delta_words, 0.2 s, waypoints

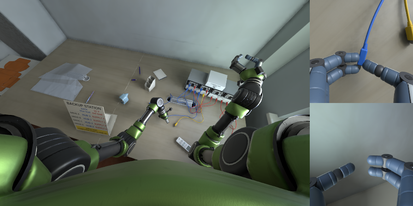R 435 344 448, -10 -13 99, -99 11 -8, 21, tips 0 -20 129, 12 18 130, -12 19 131. L 88 878 315, 18 98 10, 47 0 -88, 3, tips 0 10 128, 12 -11 131, -12 -10 130. Base. Head 0 62. Camera 1655, 0 88 47, 100 0 0

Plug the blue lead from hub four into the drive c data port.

R right 0 open 1t500500500i500500500m500500500 L left 21 up 8 away 37 tipaway 1 cw 1 tipright 1 close 3t500492495i500508496m500508496 B500500500 E500500
